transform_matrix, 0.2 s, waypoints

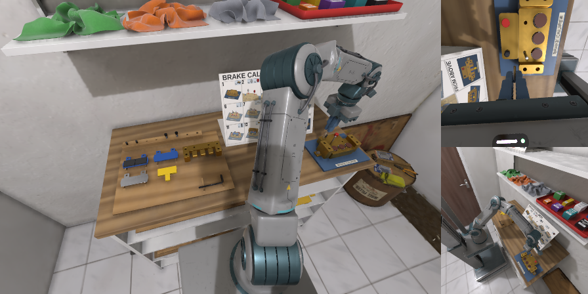R 400 -423 122, 0 0 -100, -100 -7 0, 4. Base. Head -15 49. Camera -1 130 611, 64 -17 -75, -26 -96 0
matrix: 0.071 -0.997 -0.001 0.400 -0.997 -0.071 0.003 -0.423 -0.003 0.001 -1.000 0.122; gripper: 0.004
base: 0.000 0.000 0.000
head: -0.266 0.848

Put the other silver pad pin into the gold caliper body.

matrix: 0.001 -1.000 -0.001 0.387 -1.000 -0.001 0.003 -0.475 -0.003 0.001 -1.000 0.117; gripper: 0.000
head: -0.263 0.848
